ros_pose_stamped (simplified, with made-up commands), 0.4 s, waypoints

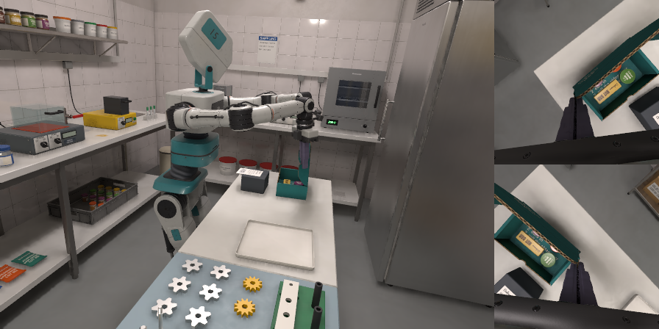R 578 -139 165, 13 5 -99, 56 -83 3, 2. L 573 85 166, 13 -4 -99, -52 -85 -3, 2. Base. Camera 534 -1377 566, -15 93 -33, 98 19 7
right_pose: {position: {x: 0.5781, y: -0.1388, z: 0.1647}, orientation: {x: -0.953, y: -0.294, z: -0.067, w: 0.004}}
right_gripper: {position: 0.0018}
left_pose: {position: {x: 0.5730, y: 0.0845, z: 0.1658}, orientation: {x: 0.960, y: -0.273, z: 0.067, w: 0.004}}
left_gripper: {position: 0.0018}
base: {forward: 0.0000, left: 0.0000, turn_left: 0.000}

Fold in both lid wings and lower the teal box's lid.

right_pose: {position: {x: 0.5608, y: -0.1274, z: 0.1591}, orientation: {x: -0.991, y: -0.031, z: -0.130, w: 0.000}}
right_gripper: {position: 0.0000}
left_pose: {position: {x: 0.5564, y: 0.0719, z: 0.1602}, orientation: {x: 0.991, y: -0.005, z: 0.133, w: -0.003}}
left_gripper: {position: 0.0000}
